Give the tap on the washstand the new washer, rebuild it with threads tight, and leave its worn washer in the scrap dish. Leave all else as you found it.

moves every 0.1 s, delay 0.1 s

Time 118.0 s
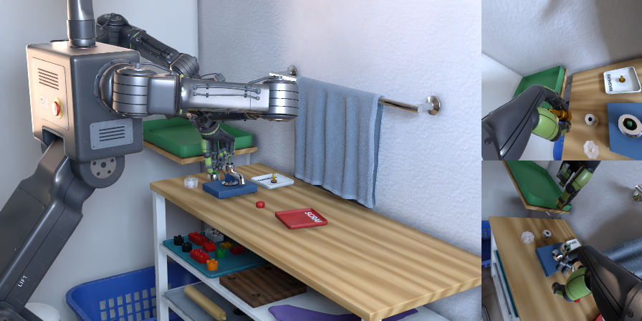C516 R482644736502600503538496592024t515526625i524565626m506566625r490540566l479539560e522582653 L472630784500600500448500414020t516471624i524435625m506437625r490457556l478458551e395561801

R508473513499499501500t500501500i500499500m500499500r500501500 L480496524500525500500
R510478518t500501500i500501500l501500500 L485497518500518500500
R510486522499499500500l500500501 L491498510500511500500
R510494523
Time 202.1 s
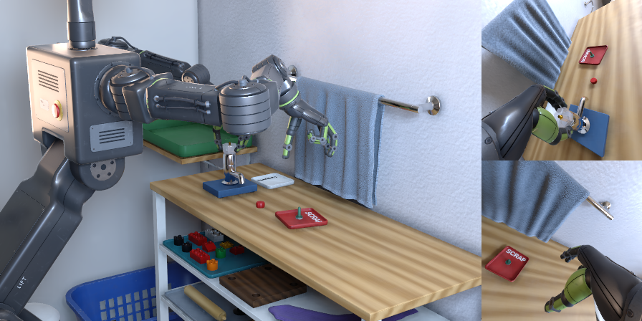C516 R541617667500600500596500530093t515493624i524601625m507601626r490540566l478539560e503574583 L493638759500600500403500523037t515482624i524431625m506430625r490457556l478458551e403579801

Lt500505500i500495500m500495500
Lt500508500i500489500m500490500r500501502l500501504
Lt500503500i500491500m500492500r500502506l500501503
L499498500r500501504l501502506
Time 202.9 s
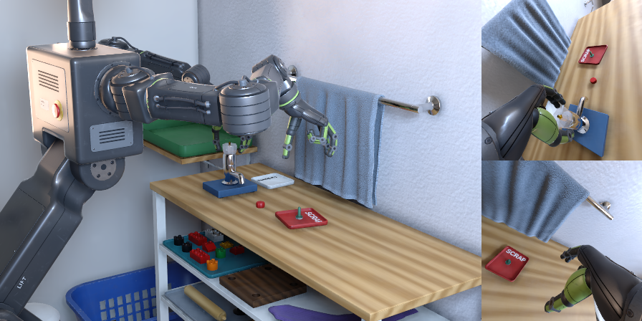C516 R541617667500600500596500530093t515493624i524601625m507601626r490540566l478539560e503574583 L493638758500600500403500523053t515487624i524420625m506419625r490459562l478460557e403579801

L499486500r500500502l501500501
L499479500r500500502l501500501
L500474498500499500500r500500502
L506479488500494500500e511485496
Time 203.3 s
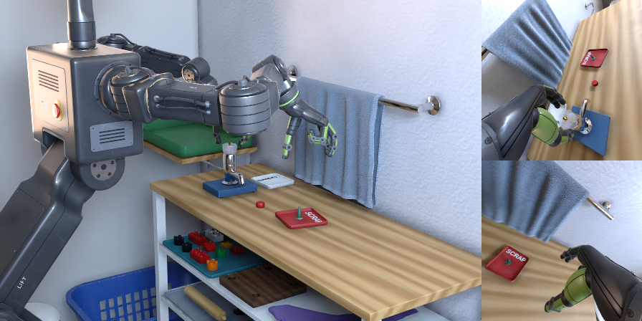C516 R541617667500600500596500530093t515493624i524601625m507601626r490540566l478539560e503574583 L493630758500600500403500523052t515487624i524420625m506419625r490459565l479460559e403575801

L513488476500490500500r500501501
L520500466500487500500r500501501
L523510461500484499500
L524515459500483499500
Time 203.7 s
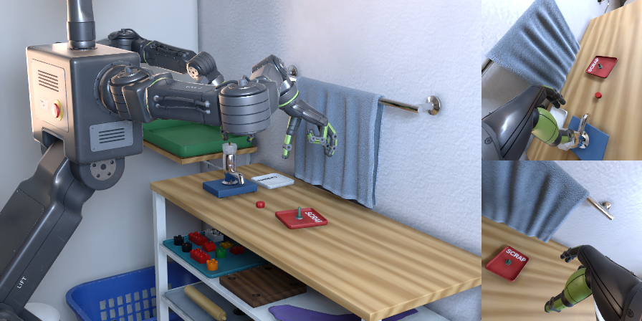C516 R541617667500600500596500529093t515493624i524601625m507601626r490540566l478539560e503573583 L501630745500600500400500504052t515487624i524420625m506419625r490460566l479460559e417573795

L524515459500482499500e548510468
L523517460500482499500e547509464
L520521464500482499500
L513529474500483500500
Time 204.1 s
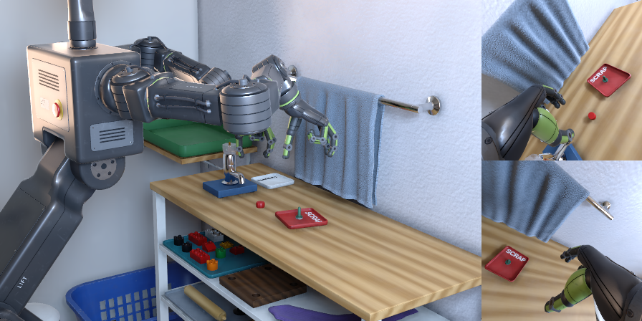C516 R541617667500600500596500529093t515493624i524601625m507601626r490540566l478539560e503573583 L512639728500600500403500477052t515487624i524420625m506419625r490460566l479460559e437578780

L506534487500485500500
L501534496500488499500
L499530499500492499500e506517489
L498523500500496500500
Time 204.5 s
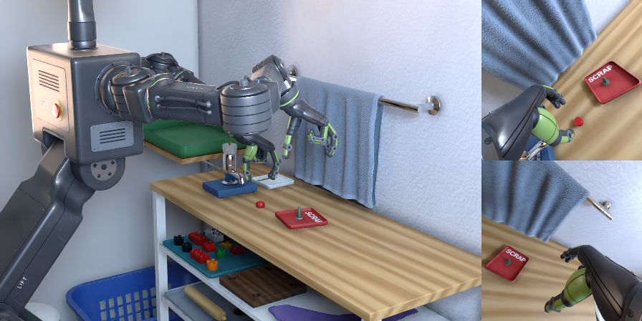C516 R541617667500600500596500530093t515493624i524601625m507601626r490540566l478539560e503573583 L514653724500600500408500460052t515487624i524420625m506419625r490460566l479460559e442588773

L499516500500498500500
L499508500
hold
hold
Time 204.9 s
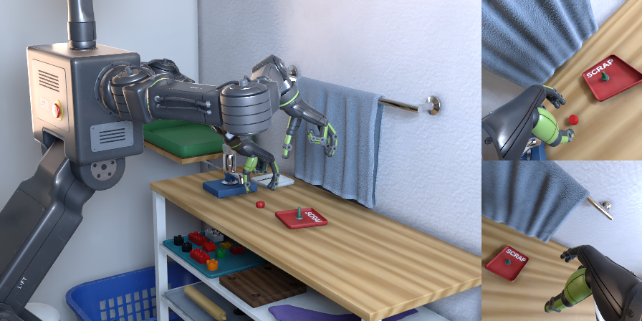C516 R541617667500600500596500530093t515493624i524601625m507601626r490540566l478539560e503573583 L514658724500600500409500458052t515487624i524420625m506419625r490460566l479460559e442590772

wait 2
L499501500t500495500i500505500m500505500
L499504500
L499507500t500495500i500505500
L499508500t500496500i500505500m500504500
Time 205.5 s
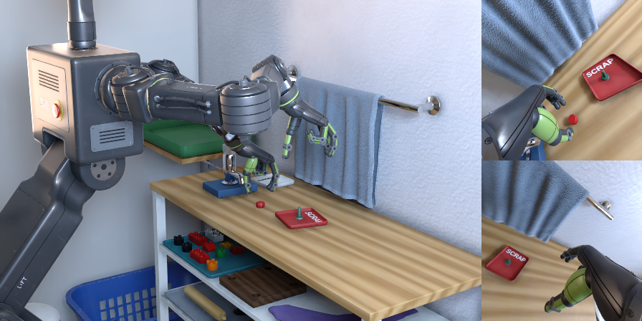C516 R541617667500600500596500530093t515493624i524601625m507601626r490540566l478539560e503573583 L514659724500600500409500458044t515483624i524424625m506424625r490460566l479460559e442592771

L499511500t500496500m500504500
L498513500t500498500i500501500m500501500
L498512500t500492498i499503499m500503499r500500498l500500499
L499509500t500497499i500502500m500501500r501500500l500501500
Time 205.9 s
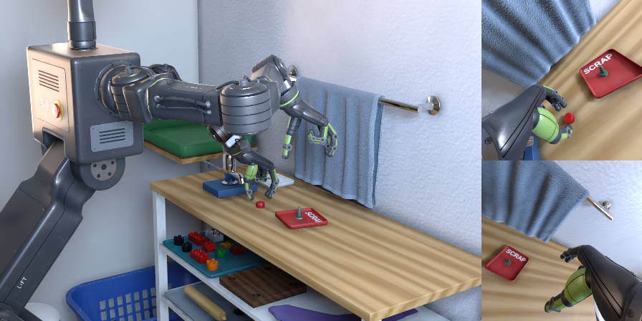C516 R541617667500600500596500529093t515493624i524601625m507601626r490540566l478539560e503573583 L514665724500600500409500458037t515479624i524428625m506427625r490460566l479460559e442595770

L499507500t500492499i500504500m500504500r500500498l500500499
L499505500t500500501i500499500m500500501r500500501l500500501
L499502501t500504501i500498500
hold
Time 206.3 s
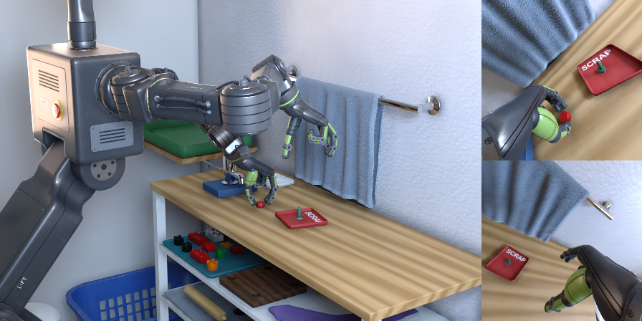C516 R541617667500600500596500530093t515493624i524601625m507601626r490540566l478539560e503573583 L514668724500600500409500458029t515474624i523430625m506429625r490460565l478461559e442597770

hold
hold
L499499500t500495500i500504500m500505500
hold
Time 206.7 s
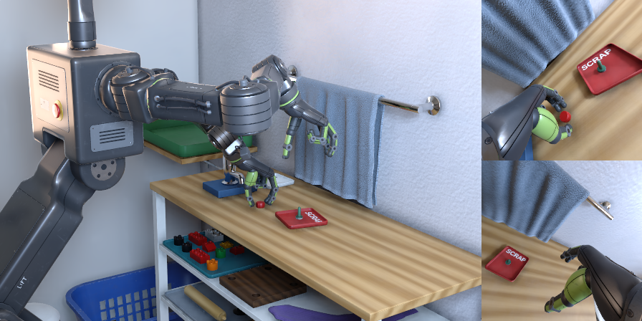C516 R541617667500600500596500530093t515493624i524601625m507601626r490540566l478539560e503573583 L514668724500600500409500458033t515477624i524429625m506430625r490460566l478461559e442597770

Lt500495500m500505500
Lt500496500i500504500m500505500
Lt500496500m500505500
Lt500496500i500504500m500505500
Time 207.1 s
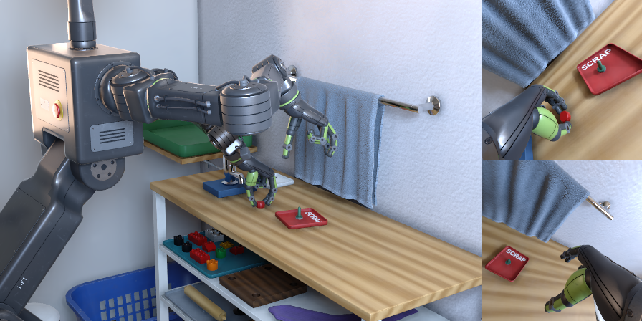C516 R541617667500600500596500530093t515493624i524601625m507601626r490540566l478539560e503573583 L514668724500600500409500458021t516471624i524434625m506436626r490460566l478461559e442597770

Lt499501500i500504500m500501500
Li500504500
Li500504500
Li500504500
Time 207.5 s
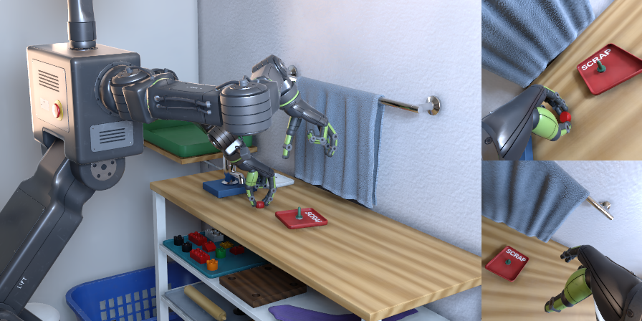C516 R541617667500600500596500530093t515493624i524601625m507601626r490540566l478539560e503573583 L514668724500600500409500458020t515473625i524439625m506437626r490460566l478461559e442597770

Li500504500
Lt501494499i500501500m500503499
Lt501489498i499501499m500505498r500500497l501500497
Lt501491498m500503499
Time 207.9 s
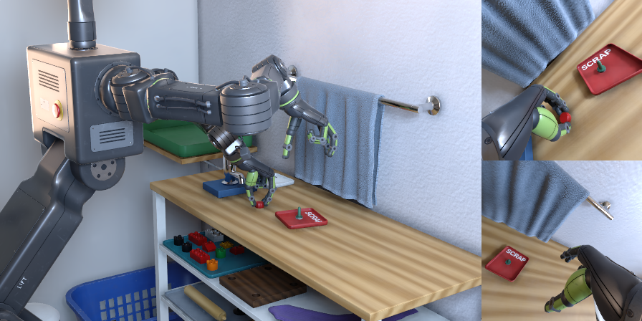C516 R541617667500600500596500530093t515493624i524601625m507601626r490540566l478539560e503573583 L514668724500600500409500458017t515471624i524440626m506438625r490460565l479461559e442597770

Lt501492498i499503498m500504498r500500497
L498495500t501492498i499505498r500500497l500500498
L498489500t501491498m500505498l500500498e502491501
L499481501r500500497l501499498
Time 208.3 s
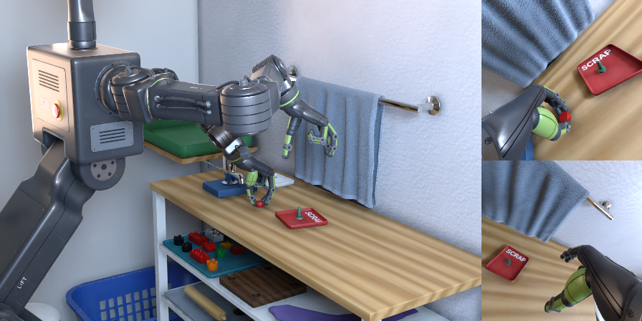C516 R541617667500600500596500530093t515493624i524601625m507601626r490540566l478539560e503573583 L514666724500600500409500458017t515471624i523439625m506438625r490460561l479461555e442595770

L499475500t500491498r500500497l501499498
L499467500500498500500l500499498
L500460500500494500500r500499497l500500498e504480500
L500452500500486500500e508476494
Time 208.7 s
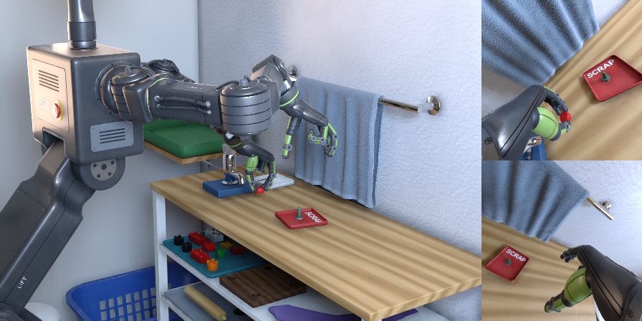C516 R541617667500600500596500530093t515493624i524601625m507601626r490540566l478539560e503573583 L514653725500600500411500454017t515471624i523439625m506438625r490460558l479460553e443588772

L499447500500478500500l500499498e511472489
Re499499500 L497445502500471500500
L494448507500468500500t500489497i499505499m500505498r499499499
L486462522500463500500t500487496i499506498m500506497e504481493
